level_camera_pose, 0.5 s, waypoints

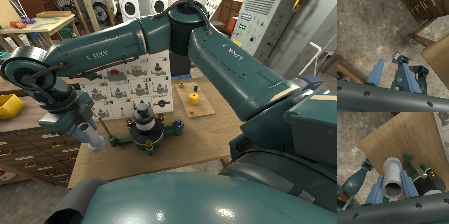R -241 316 208, -1 100 1, 11 -1 99, 34. L -495 221 -15, 0 100 0, 67 0 74, 36. Base. Head -31 47. Camera 486, 0 73 68, 100 0 0
R440579302499600501511499599034 L376555246500600500567500574036 B500500500 E500500

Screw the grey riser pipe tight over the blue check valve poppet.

R483575304499600501511499599000
